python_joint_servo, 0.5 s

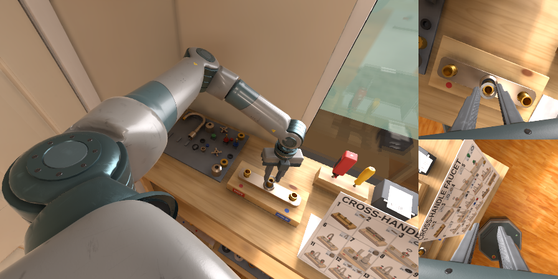R joints 103 58 -95 130 -81 90 -54, 463 -277 407, 0 0 -100, -82 -58 -1, 40. L joints 80 35 -111 101 -104 65 -65, 568 185 127, 0 0 -100, 70 -71 0, 35. Torso joints 872. Base. Head 47 48. Camera 110 57 815, 45 49 -75, 73 -68 0
right.servo_j([1.795, 1.012, -1.659, 2.265, -1.422, 1.569, -0.936])
right.gripper.move(0.040)
left.servo_j([1.403, 0.611, -1.943, 1.758, -1.815, 1.141, -1.136])
left.gripper.move(0.035)
torso.move(0.872)
base.move(0.000, 0.000, 0.000)
head.move(0.825, 0.840)

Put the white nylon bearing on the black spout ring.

left.servo_j([1.385, 0.596, -1.950, 1.739, -1.830, 1.137, -1.133])
left.gripper.move(0.027)
